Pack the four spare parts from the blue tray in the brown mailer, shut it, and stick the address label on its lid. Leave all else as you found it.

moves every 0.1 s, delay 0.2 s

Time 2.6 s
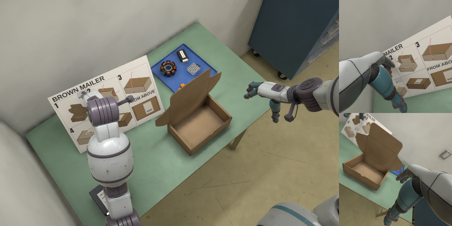C563 R588761383500600499436500577119t521486652i530630654m506630655e648621303 L433761377500600499565499424119t521513652i530370654m506370654e457786276

hold
R501502501499499501500
R503504503498498502500
R505507506497496505500
R506509509496493507500
R508511513496492510500
R509511516497492513500
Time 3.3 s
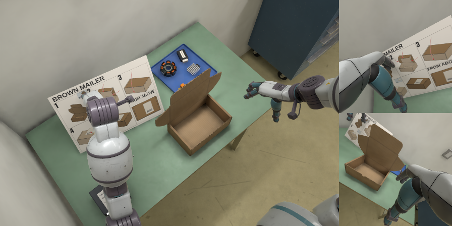C563 R589764385494600495431499573119t521486652i530630654m506630655e652625307 L433761377500600499565499424119t521513652i530370654m506370654e457786276

R510510517498493516500
R511508518500494518500
R511505521503497519500
R511503524504500520500
R509500526505503521500e538557498
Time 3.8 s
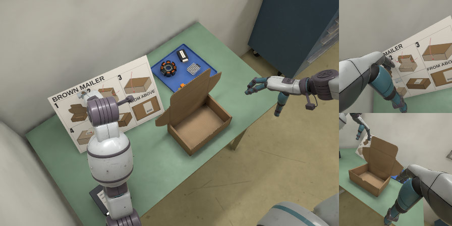C563 R593768394466594492426479564119t521486652i530630654m506630655e675650311 L433761377500600499565499424119t521513652i530370654m506370654e457786276

R508497529505507522500e530552498
R507493530503511521500e525546496
R504491529500514519500e521541495
R498488526496517517500e516533494
R492486525492519515500
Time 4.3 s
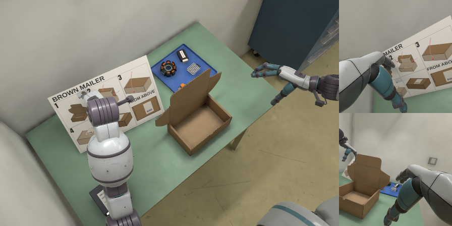C563 R595765410433575505450451571119t521486652i530630654m506630654e691676309 L433760377500600499565499424119t521513652i530370654m506370654e457786276

R484485523488519511500
R477485521484518507500
R474486517483516502500
R474488513485514498500
R475489511488510493500
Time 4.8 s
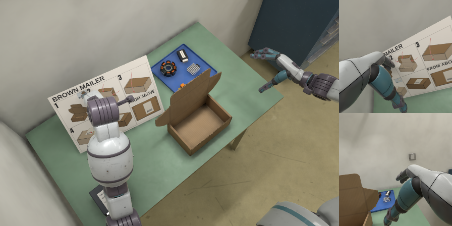C563 R586757422424564512483464592119t521486652i530630654m506630654e693686310 L433761377500600499565499424119t521513652i530370654m506370654e457786276

R478488511491507490500e495507514
R480488512494504486500e490500519
R481487514497502483500e488501522
R483486515500498481500e487506525
R486485517502496481500
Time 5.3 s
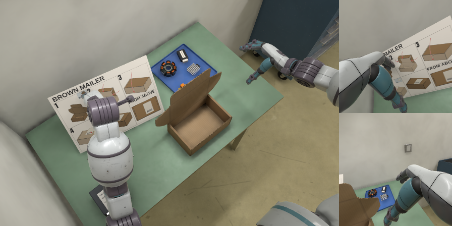C563 R575752429440580509489481598119t521486652i530630654m506630654e690689319 L433761377500600499565499424119t521513652i530370654m506370654e457786276

R490485517503494483500
R493488515504494485500
R496490512504495489500
R497492509503496492500
R498495505502497496500
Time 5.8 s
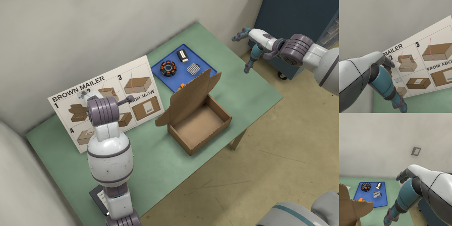C563 R571746437464593508474482595119t521486652i530630654m506630654e684697331 L433761377500600499565499424119t521513652i530370654m506370654e457786276

R500498502501499498500
hold
hold
hold
R500497500 L500496500
R500489500501500501500e500487499 L500488500e506491502
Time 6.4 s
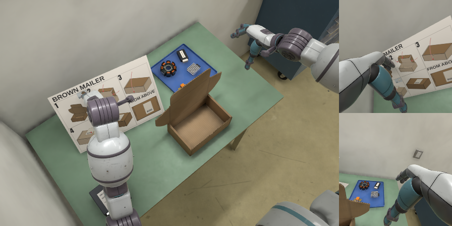C563 R570745438468594509471481594119t521486652i530630654m506630654e683699333 L433760377500600499565499424119t521513652i530370654m506370654e457786276

R500480500e500476498 L500479500501500501500e510482502
R500471499e500472499 L500471500e510474502
R500469499e500475500 L500469499e508472503
R500473500e501479500 L500472500e507473502
R500479500e501483500 L500478500e507476498
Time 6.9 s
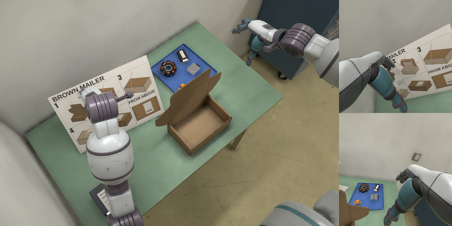C563 R570733438467594510471480594119t521486652i530630654m506630654e683688332 L433748377500600501565501424119t521513652i530370654m506370654e461775278

R500480500e502484500 L500480500e507476496
R500478500e502484500 L500478500e508474496
R501479500e501486501 L500480500e509475495
R500484500e501490502 L500486500e511477494
R499493501e500494503 Le512482491
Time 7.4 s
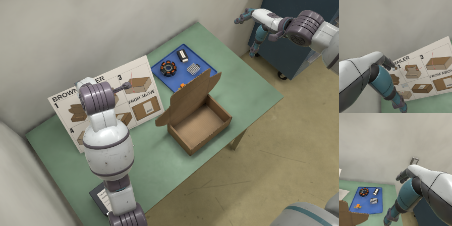C563 R570722438467594510471480594119t521486652i530630654m506630654e684680332 L433737377499600500565501424119t521513652i530370654m506370654e465761277

R499502502499500499500e499499503 L500505500499500499500
R499506501 L500508500
hold
hold
hold
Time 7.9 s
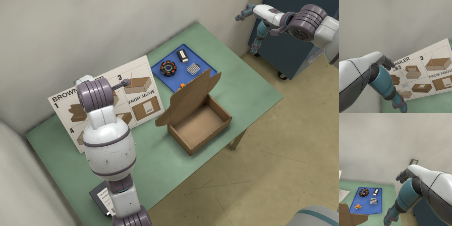C563 R570722438468594508471482594119t521486652i530630654m506630655e683679334 L433737377501600499565499424119t521513652i530370654m506370654e468757274

hold
B499499501
B498496503
B496493505
B494490508
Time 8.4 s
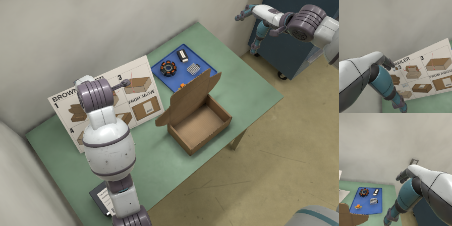C563 R570720438468594509471481594119t521486652i530630654m506630654e684679334 L433736376500600499565499424119t521513652i530370654m506370654e468757274

B493487510
B491484512
B490481513
B489478516
B487476518
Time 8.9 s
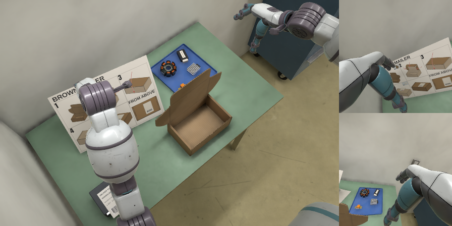C563 R569720440468594508467481593119t521486652i530630654m506630654e687679340 L434736373501600499568499426119t521513652i530370654m506370654e474757272

B486474519
B485472521
R501499500 B484469523
B483467524
B482466525
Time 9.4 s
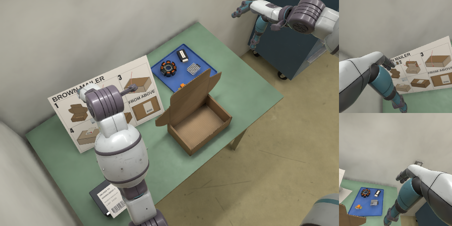C563 R569720443467594505461481590119t521486652i530630654m506630654e693679353 L439736368501600500573499431119t521513652i530370654m506370654e486757269

B481464526
B480463528
B480462528
B479461529
B479460530
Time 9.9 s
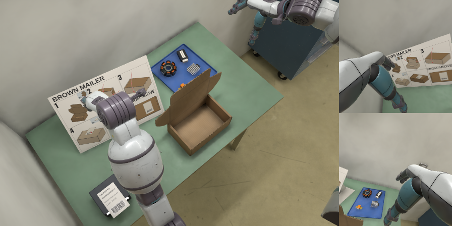C563 R567720448467594502452481586119t521486652i530630654m506630654e700679371 L445736360501600500579499439119t521513652i530370654m506370654e502757267

B479459530
B479459530
B479459530
B479459530
B479459530
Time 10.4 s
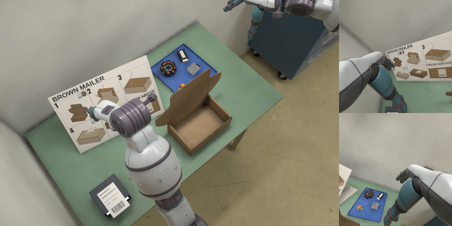C563 R564720454467594498443481580119t521486652i530630654m506630654e705679392 L453736352501600500585499448119t521513652i530370654m506370654e520757266

B479460530
B479461529
B480462528
B481464527
B481465526
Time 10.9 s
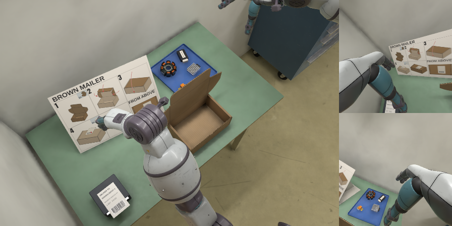C563 R561720459467594495434481573119t521486652i530630654m506630654e708679412 L463736345501600500591499458119t521513652i530370654m506370654e538757267

B482466524
B483468523
B485471522
B486473521
B486475519
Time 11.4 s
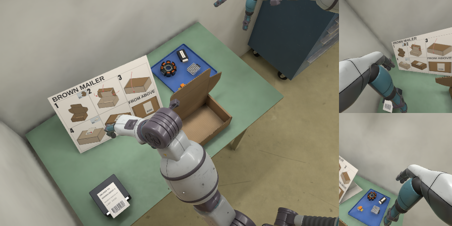C563 R559720463468594492428481567119t521486652i530630654m506630654e709679429 L470736341501600500594499466119t521513652i530370654m506370654e552757269

B487477517
B489480514
B491483512
B492486511
B494488509
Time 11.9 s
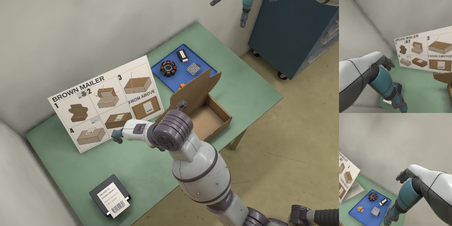C563 R556720465468594490424481562119t521486652i530630654m506630654e708679441 L476736338501600500596499472119t521514652i530370654m506370654e562757272

B495491507
B497494504
hold
hold
hold
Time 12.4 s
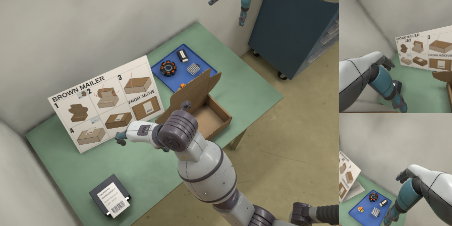C563 R555720466469594489422481560119t521486652i530630654m506630654e708679445 L478736337501600500597499475119t521513652i530370654m506370654e565757273

R495505499500499499500t500501500i500499500m500499500
R490511499501498499500t500504501i500496501m500496500
R482522499502495498500t500507501i500493501m500492500
R475531499503493496500t500508501i500493501m500495500
R469538498503492495500t500506500i500495500m500495500
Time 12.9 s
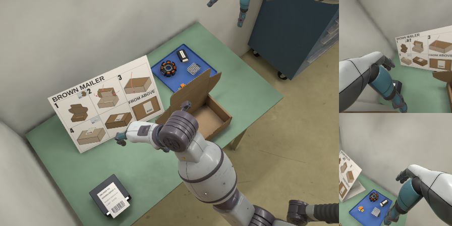C563 R551725465471595489420482557115t522491653i530625655m506626654e703686446 L478736337501600500597499475119t521513652i530370654m506370654e565757273

R466539498503492496500t500503501i500499500m500499500
R466539497503492496500t500510502i500495501m500495500
R467539497504492496500t500501500i500499500m500497500
R468538497504492496500t500503500i500498500m500499500e460533493
R468539497504492495500t500508500i500495500m500497500e460528492
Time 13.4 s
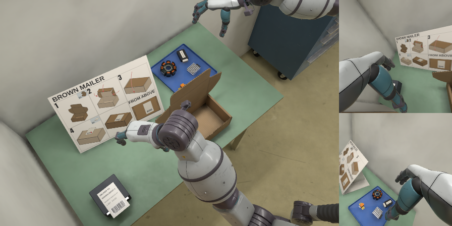C563 R536743464479597490411486544098t522501655i530618655m506620654e682714446 L477736337501600500597499475119t521513652i530370654m506370654e565757273

R467539497504492496500t500498500i500501500m500499500e460526490
R466540496504492496500t500494499m500501500e459525488
R467538497504492496500i500504499m500501500e459521487
R468540497504492495500
R468540497504492496500
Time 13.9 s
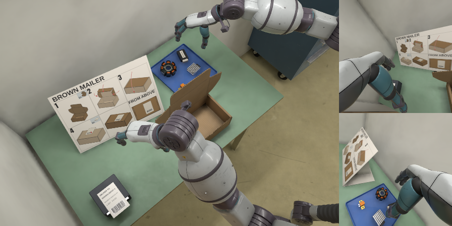C563 R519764463489599493405492529100t521499654i530618655m506619654e659728440 L477736337500600500597499475119t521513652i530370654m506370654e565757273

R467539497504492496500
R469537498504492496500
R472534498504493497500
R480525498503495498500
R488515499502497499500
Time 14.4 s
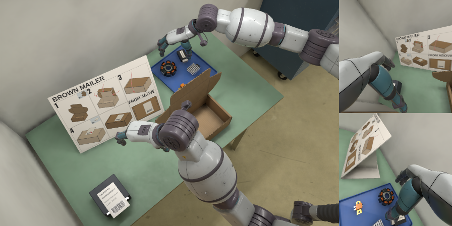C563 R502785461498600498401499513102t521497653i530619654m506619654e636735430 L477736337501600500597499475119t521513652i530370654m506370654e565757273

R495506501
R499502500501500500500
hold
R500500500
R500501501
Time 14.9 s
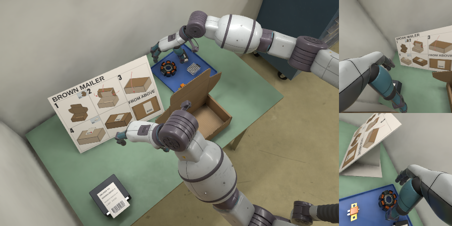C563 R498791461500600500400500509103t521497653i530619654m506619654e632736428 L478736337501600500597499475119t521513652i530370654m506370654e565757273

R499506501
R499512501
R498522501
R498528502
R499530501
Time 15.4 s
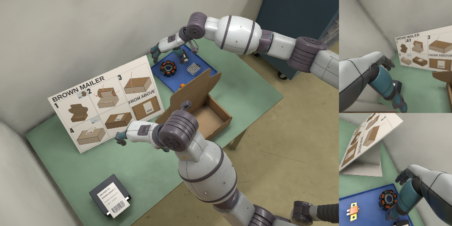C563 R497794461500600500400500509103t521496653i530619654m506619654e630738426 L478736337501600500597499475119t521513652i530370654m506370654e565757273

R500526501
R500519500
R500512500
R500506500
hold
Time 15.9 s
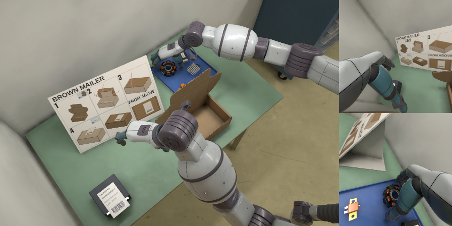C563 R497808461500600500400500509103t521496653i530619654m506619654e628742423 L478736337501600500597499475119t521513652i530370654m506370654e565757273

R500501500
hold
Rt500502500i500497500m500498500
Rt500505500i500494500m500495500
R500500500500501500500t500508500i500491500m500492500
R500500500500500500500t500510500i500490500m500490500
Rt500511500i500490500m500489500
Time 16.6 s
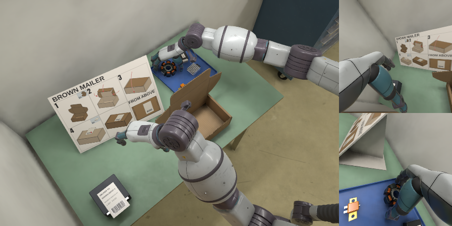C563 R497809462500600500400500509092t522502653i530613654m506614654e628742423 L478736337501600500597499475119t521513652i530370654m506370654e565757273

Rt500511500i500490500m500489500
R500500500500501500500t500499500i500499500m500499500e501497502
R500500500500500500500t500512500i500491500m500499500
R500498500t501526498i500483499m500495499
R500492500t502536495i499476497m500490498
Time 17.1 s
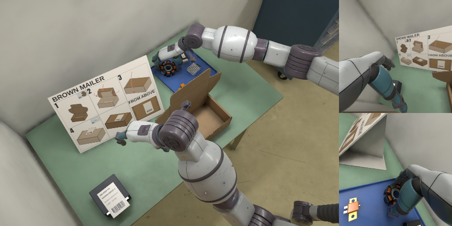C563 R497809462500600500400500510077t522508653i530606654m506605655e628741423 L477736337501600500597499475119t521513652i530370654m506370654e565757273

R500483500
R503471499t503537494i499472496m501488498
R509462497
R521460493
R533463488500501500500
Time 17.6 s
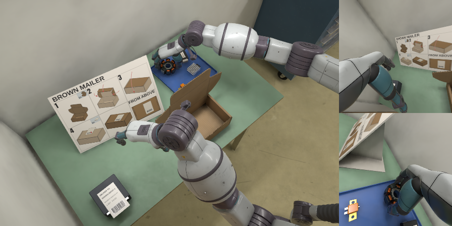C563 R498801461500600500400500509072t521511653i530605654m506603654e632739427 L477736337501600500597499475119t521513652i530370654m506370654e565757273

R540466486499502500500
R541465486499502500500e548483523
R541464486
R541465485499501499500
R541465485498502499500
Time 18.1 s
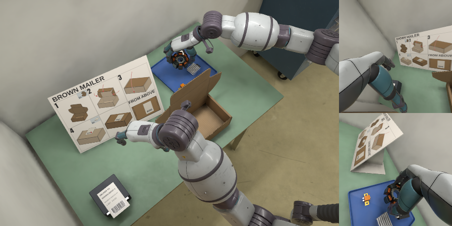C563 R518780454499600501401499512072t521511653i530605654m506603654e657731438 L478736337501600500597499475119t521513652i530370654m506370654e565757273

R541465485498502499500
R542465486499502499500
R542465486
R541466485499501500500
R539468483499502500500
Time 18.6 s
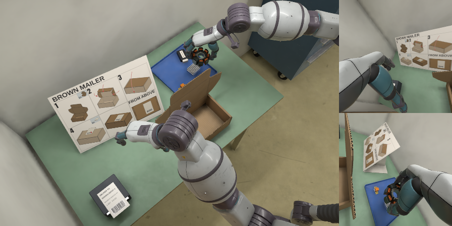C563 R540762447500600501401500515072t521511653i530605654m506603654e680717445 L477736337501600500597499475119t521513652i530370654m506370654e565757273

R537473477
R534479472
R531488465
R528494459
R526499454
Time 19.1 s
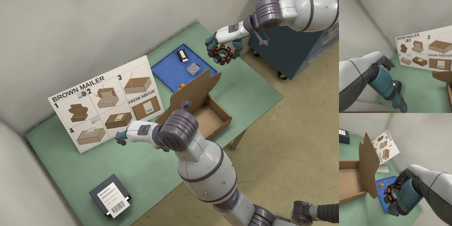C563 R559750433499600501401499517072t521511653i530605654m506603654e698695447 L478736337501600500597499475119t521513652i530370654m506370654e565757273

R524502452
R519506454499500499500
R512510458499501499500
R500516463t504537494
R489522469499501500500
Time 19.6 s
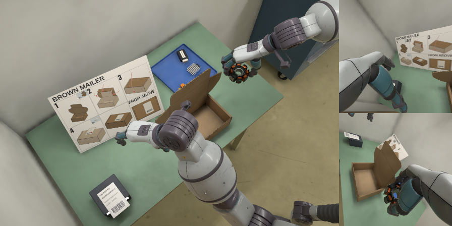C563 R569751411500600501402500518072t521511653i530605654m506603654e703688446 L478736337501600500597499475119t521513652i530370654m506370654e565757273

R477528476499502500500e467555500
R469533480500503500500e460561496
R464534482500503500500
R464535482500503500500
R464534484501503500500
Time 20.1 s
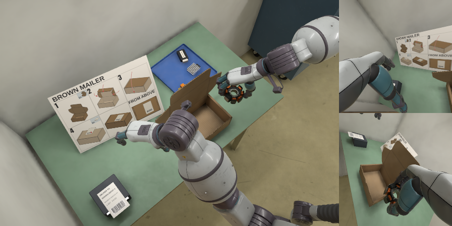C563 R560766397500600500402500522072t522511654i530605654m506602654e686716445 L477736337501600500597499475119t521513652i530370654m506370654e565757273

R467532485501503500500
R475524489
R485515493
R493505498
hold
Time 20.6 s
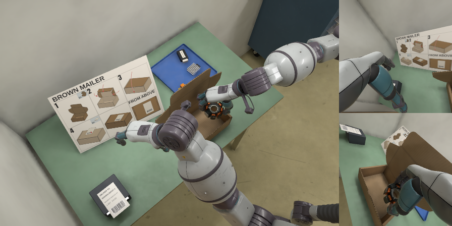C563 R543782389501600500403501526072t522511654i530605654m506602654e670737438 L477736337501600500597499475119t521513652i530370654m506370654e565757273

hold
R500499500
R500500500
R500504500
R500510501
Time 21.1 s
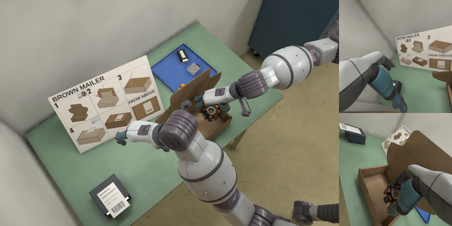C563 R542783389500600500403500526072t522511654i530605654m506602654e669737438 L478736337501600500597499475119t521513652i530370654m506370654e565757273

R500521501
R499530502
R499535502e503511496
R498535502e502510496
R499532501e502510495
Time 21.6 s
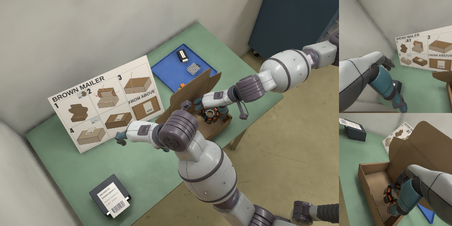C563 R542796390501600500403501526072t522511654i531605654m506602654e671741436 L478736337501600500597499475119t521513652i530370654m506370654e565757273

R499525501500501501500
R500517501
R501511500
R500503500
hold
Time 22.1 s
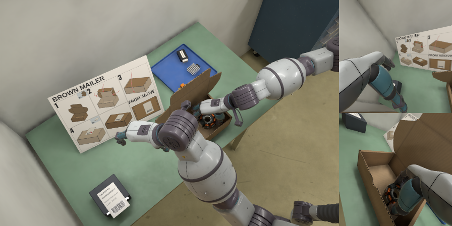C563 R541808390500600500404500527072t522511654i530605654m506602654e671746434 L478736337501600500597499475119t521513652i530370654m506370654e565757273

hold
R500501500t501528496i498479498m501492499
R500501500500501500500t500510500i499493500m500497500
R500501500500500500500t500499500i500501500m500501500
R501500500
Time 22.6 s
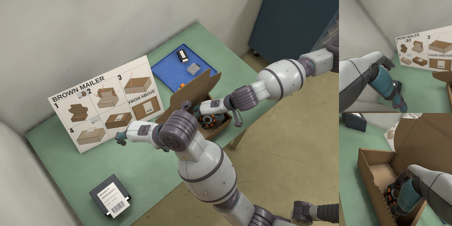C563 R541809390500600500404500527073t522510653i530605654m506603654e671746434 L478736337501600500597499475119t521513652i530370654m506370654e565757273

R501493500t501500500i500501500m500501500
R500483500m500501500
R499467500t500498500i500502500m500503500
R501457500t500494500i500506500m500507500
R508457504500498500500t499492500i500509500m500509500
